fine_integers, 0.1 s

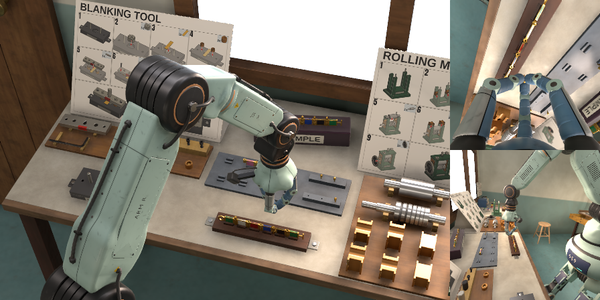R 399 -255 877, 1 0 -100, 99 -14 1, 1, tips 0 -10 146, 7 4 146, -7 3 146. Camera -641 -396 2171, 67 16 -73, 18 -98 -5
39928,-25499,87710,23673,20602,80,71,0,-1002,14582,679,377,14612,-662,301,14584

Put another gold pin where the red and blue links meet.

37993,-23267,87510,23737,20650,66,0,0,-120,14110,-357,-366,13912,372,-316,13904
